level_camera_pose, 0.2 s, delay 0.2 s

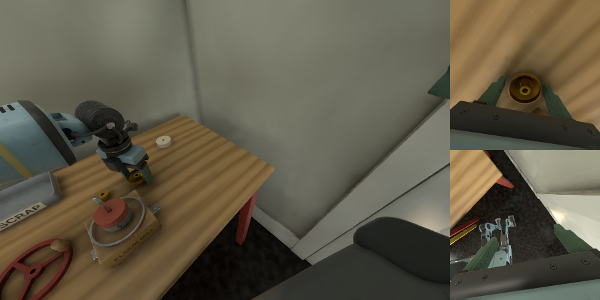R 319 65 202, 0 100 0, 93 0 35, 110. L -278 386 293, 0 100 0, 97 0 -24, 74. Base. Camera 409, 0 68 73, 100 0 0
R580516300500600500593500535110 L431596323500600500597500476074 B500500500

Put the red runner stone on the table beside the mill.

L431590323
